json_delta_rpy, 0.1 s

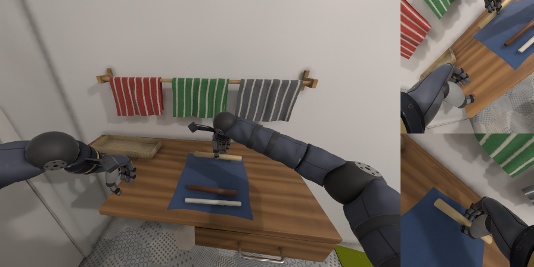R 662 -15 850, 1 0 -100, 100 0 1, 17, tips 16 31 125, 20 62 126, 3 62 125, -13 60 122, -27 58 109. L 450 271 872, 0 0 -100, -98 17 0, 32, tips 15 -23 124, 21 -70 125, 4 -71 125, -13 -71 122, -28 -73 110. Base. Head 5 28. Camera 141 8 1228, 88 8 -47, 9 -100 0

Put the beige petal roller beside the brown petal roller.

{"right": {"position": {"x": -13.8, "y": 1.7, "z": 0.0}, "rotation": {"roll": 0.0, "pitch": 0.1, "yaw": 0.2}, "grip": 0.02}, "left": {"grip": 0.33}}
